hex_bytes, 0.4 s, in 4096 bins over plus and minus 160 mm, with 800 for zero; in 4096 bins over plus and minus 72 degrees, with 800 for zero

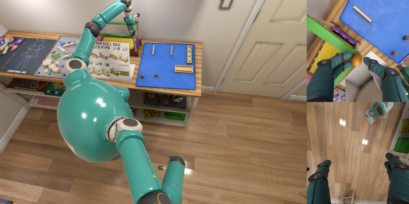R 61 959 112, 0 100 1, -3 -1 100, 126, tips 0 -75 146, 12 74 147, -12 74 147. L -209 777 1104, 1 100 0, 44 0 -90, 26, tips 0 22 145, 12 -22 147, -12 -21 146. Base. Camera 1024, -5 86 51, 100 5 0

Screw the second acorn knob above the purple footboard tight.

80080080080080080000080080080080080080080080080080C7EF7FE7FB80B2AFC558008148018007F38018007F2801800800800
